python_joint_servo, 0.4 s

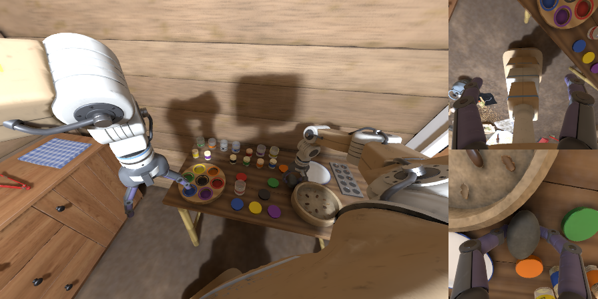R joints 40 65 -58 54 -67 -7 20, 300 -599 20, 0 0 -100, 61 79 0, 36, tips 0 -27 145, 0 26 145. L joints 120 -14 -103 78 -75 32 -87, 348 -16 321, 0 0 -100, 0 -100 0, 126, tips 0 75 146, 0 -74 147. Torso joints 599. Base. Head -32 42. Camera 88 -49 676, 63 -39 -67, -53 -85 0
right.servo_j([0.700, 1.126, -1.009, 0.947, -1.163, -0.123, 0.347])
right.gripper.move(0.036)
right.move_thumb(0.000, -0.027, 0.145)
right.move_index(0.000, 0.026, 0.145)
left.servo_j([2.094, -0.240, -1.804, 1.366, -1.315, 0.561, -1.521])
left.gripper.move(0.126)
left.move_thumb(0.000, 0.075, 0.146)
left.move_index(0.000, -0.074, 0.147)
torso.move(0.599)
base.move(0.000, 0.000, 0.000)
head.move(-0.557, 0.732)

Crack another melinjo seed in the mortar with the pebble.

right.servo_j([0.695, 1.121, -1.011, 0.941, -1.151, -0.125, 0.344])
right.gripper.move(0.045)
right.move_thumb(0.000, -0.032, 0.145)
right.move_index(0.000, 0.031, 0.146)
left.servo_j([2.093, -0.244, -1.807, 1.361, -1.315, 0.564, -1.524])
